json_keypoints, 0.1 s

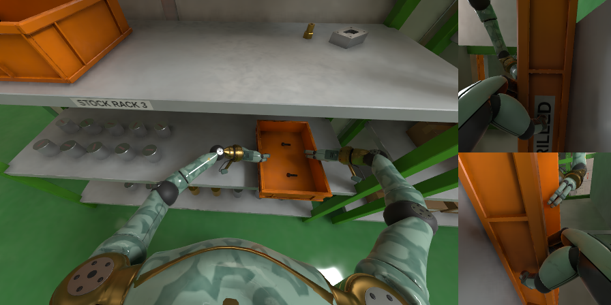R 508 -325 40, 60 5 -80, 5 99 9, 20, tips 14 26 103, 18 56 104, 3 61 105. L 488 -105 41, 57 -47 -68, 32 88 -34, 15, tips 14 -30 101, 17 -56 104, 4 -61 104. Camera 126 1 579, 57 4 -82, 6 -100 0
{"right": {"points": [436.1, -330.3, 136.7, 506.6, -344.9, 38.6, 508.6, -304.9, 42.4], "thumb": [13.6, 25.7, 102.8], "index": [17.7, 56.0, 104.4], "middle": [3.5, 61.0, 104.5]}, "left": {"points": [420.3, -48.4, 122.6, 493.9, -89.2, 35.2, 482.4, -120.4, 47.3], "thumb": [13.9, -30.1, 101.3], "index": [17.1, -55.6, 103.7], "middle": [3.6, -60.5, 104.1]}}

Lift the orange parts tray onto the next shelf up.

{"right": {"points": [436.6, -330.4, 136.7, 507.0, -342.9, 38.6, 508.8, -307.1, 42.0], "thumb": [12.6, 23.7, 104.7], "index": [17.7, 54.0, 105.4], "middle": [3.5, 57.0, 105.5]}, "left": {"points": [420.2, -47.2, 120.3, 491.7, -94.6, 35.7, 485.1, -112.3, 42.5], "thumb": [14.9, -45.1, 95.3], "index": [17.1, -44.6, 99.7], "middle": [3.6, -55.5, 102.1]}}
